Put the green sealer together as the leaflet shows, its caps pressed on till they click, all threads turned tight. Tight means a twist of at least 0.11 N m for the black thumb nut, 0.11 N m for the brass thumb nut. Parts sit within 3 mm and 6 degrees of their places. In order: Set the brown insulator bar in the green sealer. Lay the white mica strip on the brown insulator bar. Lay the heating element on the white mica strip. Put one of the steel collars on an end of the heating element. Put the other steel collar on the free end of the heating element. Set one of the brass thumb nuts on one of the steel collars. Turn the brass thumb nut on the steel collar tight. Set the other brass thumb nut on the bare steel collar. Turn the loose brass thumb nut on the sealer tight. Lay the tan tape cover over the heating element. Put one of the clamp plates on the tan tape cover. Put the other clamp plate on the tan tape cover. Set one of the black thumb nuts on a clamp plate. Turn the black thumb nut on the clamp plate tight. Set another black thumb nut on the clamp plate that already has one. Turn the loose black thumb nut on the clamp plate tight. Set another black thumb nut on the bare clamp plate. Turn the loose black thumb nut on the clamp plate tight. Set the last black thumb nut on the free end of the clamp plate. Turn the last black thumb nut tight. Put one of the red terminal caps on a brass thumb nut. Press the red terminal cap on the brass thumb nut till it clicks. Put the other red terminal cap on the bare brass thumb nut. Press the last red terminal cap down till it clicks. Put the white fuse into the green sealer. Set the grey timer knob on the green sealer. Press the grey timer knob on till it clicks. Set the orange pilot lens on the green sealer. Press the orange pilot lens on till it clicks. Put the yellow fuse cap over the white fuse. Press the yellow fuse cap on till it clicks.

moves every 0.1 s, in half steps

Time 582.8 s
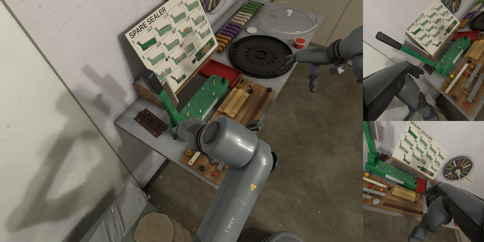C556 R590637382499600501442499582096t517487622i529606624m506607625r482607621e686625342 L503634322500600500559500419096t517513622i529394623m506393625r482393621e493629225

hold
R500496500 L500496500
R500488500e500488500 L500488500e500488500
R500476500e500476500 L500476500e500476500
R501464499e500466500 L501464499e500466500
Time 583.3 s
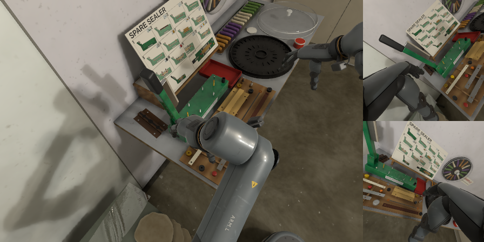C556 R590633382499600500442499582096t517487622i529606624m506607625r482607621e686622342 L503630322500600500559500419096t517513622i529394623m506393625r482393621e493626225

R501456499e499460501 L501456499e500460500
R500448500e499454501 L501448499e500452503
R500450500e499454501 L500450500e501452501
R499454499e500454500 L500452500e500454500
R499458499e500458500 L500458500e500458500
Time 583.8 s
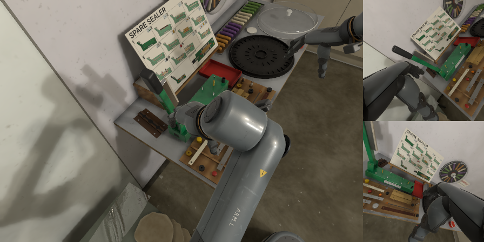C556 R589620382499600500442499582096t517487622i529606624m506607625r482607621e685610342 L503616322500600500559500419096t517513622i529394623m506393625r482393621e493614225

R500460500e500462500 L500462500e500462500
R500464500e500464500 L500464500e500466500
R500468500e503468500 L500468500e499466499
R500462500e500462500 L500462500e500462500
R501458499e500458500 L500458500e500458500
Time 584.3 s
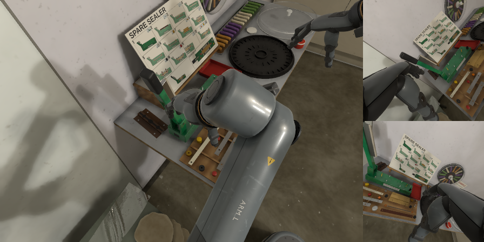C556 R589609382499600500442499582096t517487622i529606624m506607625r482607621e685600343 L503606322500600500559500419096t517513622i529394623m506393625r482393621e493603225

R501458499e501456499 L500458500e501456499
R500464500e500462500 L500464500e500464500
R500462500e500464500 L499462499e500464500
R500466500e500466500 L500466500e500466500
R500464500e500464500 L500464500e500466500
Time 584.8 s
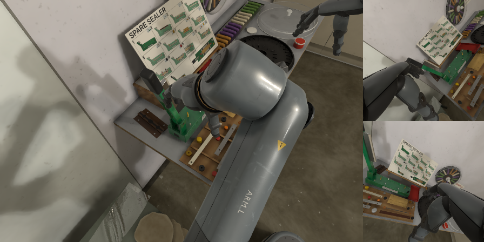C556 R590599382499600500442499582096t517487622i529606624m506607625r482607621e685589342 L503596322500600500559500419096t517513622i529394623m506393625r482393621e493593225

R500466500e500464500 L501464499e500464500
R500464500e500462500 L501464499e500462500
R501470499e504460499 L500470500e499462496
R501480499e504472499 L500480500e497472494
R500490500e500490500
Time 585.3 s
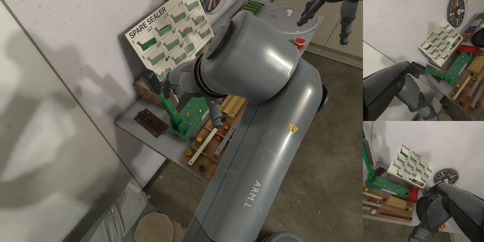C556 R590591382499600501442499582096t517487622i529606623m506607625r482607621e686580342 L503588322500600501559500419096t517513622i529394623m506393625r482393621e493583224

Re500496500 L500498500
hold
hold
hold
B500500501
B502500510
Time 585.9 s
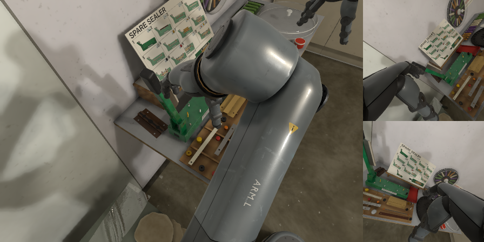C556 R590591382499600500442499582096t517487622i529606623m506607625r482607621e686579342 L503588322500600500559500419096t517513622i529394623m506393625r482393621e493583224

B507500526
R494500500 L496500499 B511500543
B511501547
B509500538
B505500518
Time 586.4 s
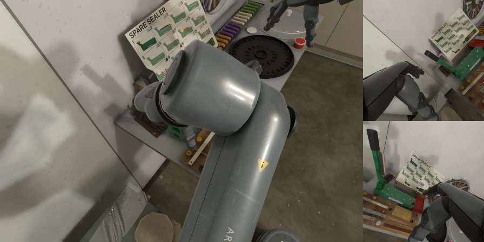C556 R565592380500600500432500573096t517487622i529606623m506607625r482607621e667579353 L487589309500600500569500428096t517513622i529394623m506393625r482393621e491583211

R511496497 B507500505
R518498501 L517492503 B518500502
B532500507
B543500512
B550501516
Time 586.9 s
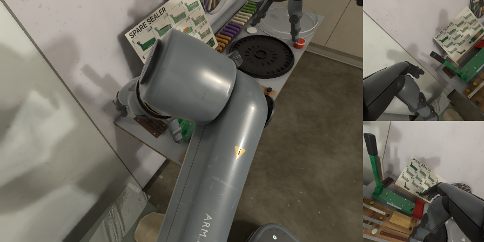C556 R556591387498600501430498571096t517487622i529606623m506607625r482607621e655579364 L480587314499600501571501429096t517513622i529394623m506393625r482393621e483583217

L482510504 B551501517
B546501514
B536501509
B523500504
B509500499
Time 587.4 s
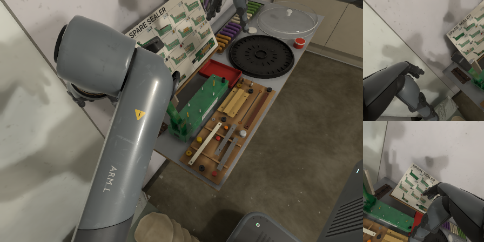C556 R529592400500600500426500568096t517487622i529606623m506607625r482607621e633579381 L457589323501600500574500433096t517513622i529394623m506393625r482393621e468583226

hold
hold
hold
hold
hold
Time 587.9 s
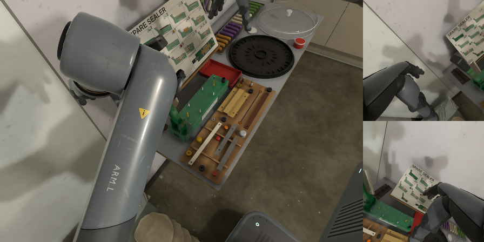C556 R531591400499600501427499568096t517487622i529606623m506607625r482607621e633579381 L458588323500600501574500433096t517513622i529394623m506393625r482393621e468583226

hold
hold
hold
hold
hold
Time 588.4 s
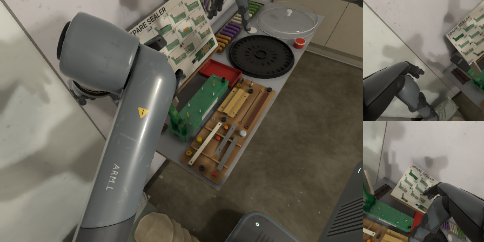C556 R531591400499600500427499568096t517487622i529606623m506607625r482607621e633579381 L458588323500600500574500433096t517513622i529394623m506393625r482393621e468583226

Rm500492500r500498500
Rm500470495r502475501
Rm500447475r505445485
Ri500499500m500447454r505440460
Rm500468457r502460446
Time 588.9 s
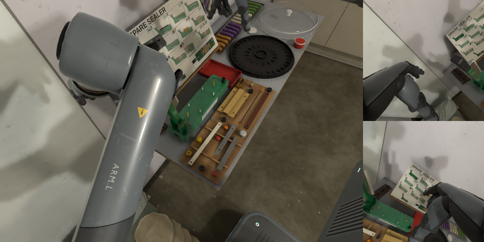C556 R531591400499600500427499568076t517487622i529606624m506555602r486554607e633579381 L458588323500600500574500433096t517513622i529394623m506393625r482393621e468583226

Rm500489474r501485463
Rm500498491
Rr500500495
Rt500503501i499492501
Rt500508502i499486502
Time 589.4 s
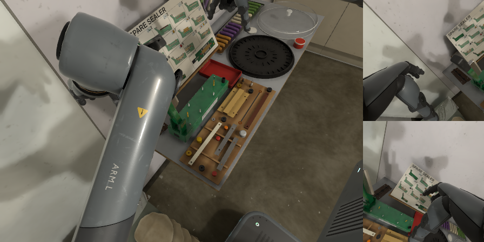C556 R531591400499600500427499568069t517487622i529603624m506544575r487540568e633579381 L458588323500600500574500433096t517513622i529394623m506393625r482393621e468583226

R501502499t500511502i499484498r500500499
Rt500510501i499487493
Rt500510498i499488487
Rt500510493i499489487
Rt500511488i499490491
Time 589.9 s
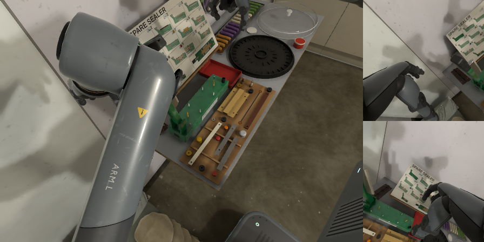C556 R531592400499600500427499568041t517504622i527579613m506544575r487540567e633579381 L458588323500600500574500433096t517513622i529394623m506393625r482393621e468583226

Rt500512486i499490496
Rt500511490i499494499
Rt500511495i499495500
Rt500510498i500495500
Rt500504499
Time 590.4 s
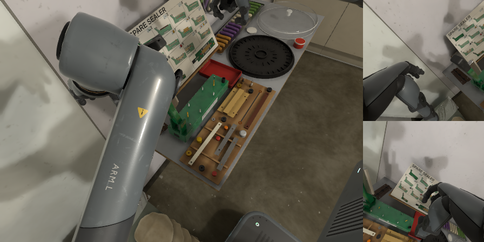C556 R531592400499600500427499568018t517521608i526568609m506544575r487540567e633579381 L458588323500600500574500433096t517513622i529394623m506393625r482393621e468583226

hold
Rt500501500
Rt500502500
Rt500503500
Rt500501499i500498499r500500499
Rt500502500i500501500
Ri500501500
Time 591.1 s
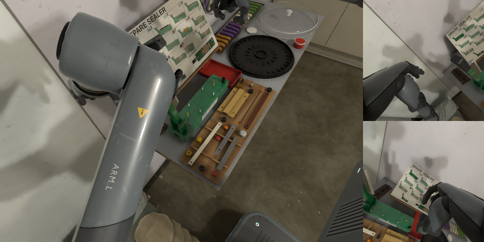C556 R531592400499600500427499568012t517526608i526565609m506544575r487540566e633579381 L458588323500600500574500433096t517513622i529394623m506393625r482393621e468583226

hold
Rr500500501
hold
R500504500
R499514501500498500500
R494528503500496500500e499522501
R493542504499496501500e496536501
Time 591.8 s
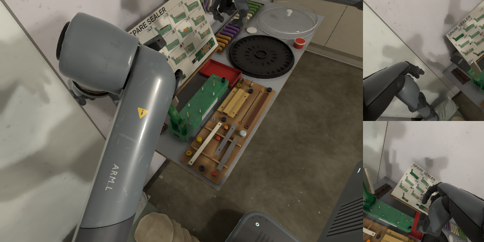C556 R530595400499600500426499567012t517527608i526566609m506544575r487540567e633581381 L458588323500600500574500433096t517513622i529394623m506393625r482393621e468583226

R493554504497494500500e501544499
R493566504497494500500e503546497
R496578504497494503500e507558493
R501588501497494503500e513570487
R507594501497494503500e520574480
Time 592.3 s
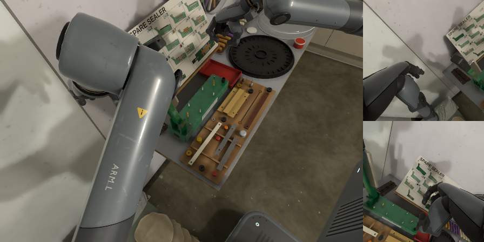C556 R529614401498600497422500563012t517527608i526566609m506544575r487540567e635596380 L458588323500600500574500433096t517513622i529394623m506393625r482393621e468583226

R513600501497494506500e524578473
R523604500497496506500e530580465
R531606500497500503500e534578458
R541606499497502503500e541576448
R551606497499504504500e547572439
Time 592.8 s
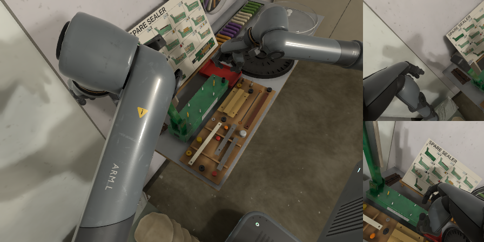C556 R536643402495600494421499561012t517527608i526566609m506544575r487540567e643618369 L458588323500600500574500433096t517513622i529394623m506393625r482393621e468583226

R559600497500506503500e551562432
R568594497503508500500e549554428
R572588496503508497500e548544426
R575580493503508497500e547536428
R574570494504508496500e544526431
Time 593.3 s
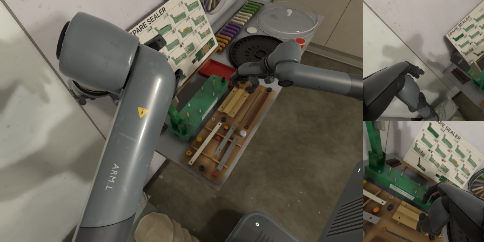C556 R555669401494600496425498566012t517527608i526566609m506544575r487540567e657631349 L458588323500600500574500433096t517513622i529394623m506393625r482393621e468583226

R572560493503508494500e537518435
R566550493503508494500e532512442
R559540494503508494500e527508450
R545530494503506494500e520504463
R531520497e514502475
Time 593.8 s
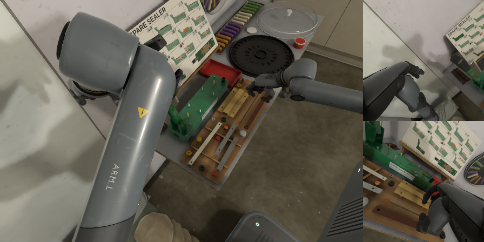C556 R572681399499600499430500571012t517527608i526566609m506544575r487540567e666635334 L458588323500600500574500433096t517513622i529394623m506393625r482393621e468583226

R517510497501502499500
hold
hold
R500502500
R500512500
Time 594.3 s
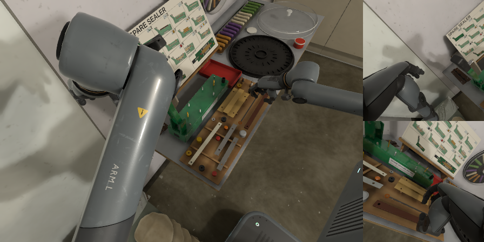C556 R575683399500600500431499572012t517527608i526566609m506544575r487540567e667635332 L458588323500600500574500433096t517513622i529394623m506393625r482393621e468583226

R501522499
R503538500501500499500
R504550501
R504550501501502499500
R506542500
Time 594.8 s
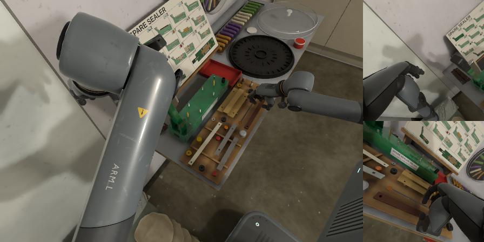C556 R576695399501600501431500573012t517527608i526566609m506544575r487540567e665638330 L458588323500600500574500433096t517513622i529394623m506393625r482393621e468583226

R503526500
R501510499
R500502500
hold
R500502500
hold
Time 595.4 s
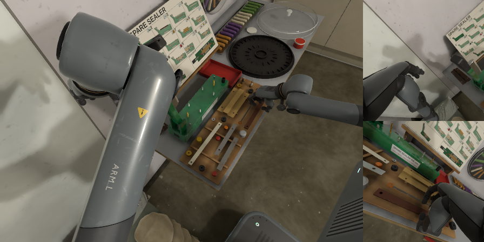C556 R576697399501600501431500573012t517527608i526566609m506544575r487540567e664639329 L458588323500600500574500433096t517513622i529394623m506393625r482393621e468583226

hold
hold
R497506500
R497512500
R497516500
R499516501
